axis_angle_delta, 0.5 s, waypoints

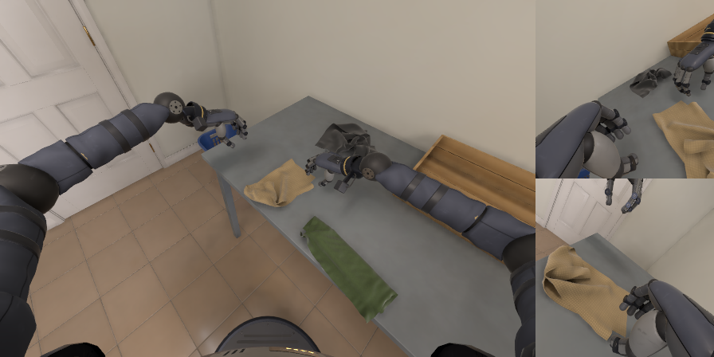R 594 -163 73, 19 16 -97, 73 64 25, 39, tips 14 20 125, 21 74 125, 4 74 125, -13 74 122, -28 77 109. L 659 99 185, 5 -30 -95, -66 70 -26, 30, tips 15 -25 124, 21 -69 125, 4 -70 125, -13 -70 122, -28 -72 109. Base. Head 0 50. Camera 127 0 624, 64 0 -77, 0 -100 0

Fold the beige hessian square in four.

right position: 0.2 0.3 -0.7; rotation: -0.64 0.71 0.29 2.5; gripper: 4.1; thumb: 0.1 -0.1 0.0; index: 0.0 0.1 0.0; middle: 0.0 -0.1 0.0; ring: 0.0 0.1 0.0; little: 0.0 0.0 0.0
left position: -2.7 -5.5 -6.2; rotation: 0.50 -0.08 -0.86 13.3; gripper: 3.8; thumb: 0.0 0.5 0.0; index: 0.0 -0.4 0.0; middle: 0.0 -0.4 0.0; ring: 0.0 -0.4 0.0; little: 0.0 -0.5 0.0
base: 0.0 0.0 0.0
